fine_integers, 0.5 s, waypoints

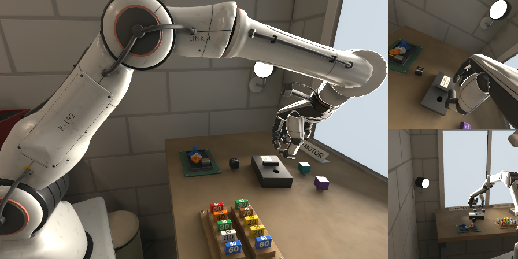R 686 -58 78, -14 8 -99, 51 86 0, 12, tips 25 43 155, 25 90 157, 9 62 105, -14 57 94, -30 55 84. Base. Camera 193 -420 370, 44 82 -36, 88 -48 -1
68551,-5763,7776,-7842,-28786,-661,1183,2462,4298,15478,2486,9029,15669,922,6192,10517,-1411,5729,9363,-3004,5545,8446,0,0,0

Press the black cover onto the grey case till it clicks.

67255,-4956,4848,-7843,-28793,-658,954,2462,4498,15478,2486,8729,15669,919,6203,10539,-1419,5741,9386,-2989,5627,8416,-1,-13,0
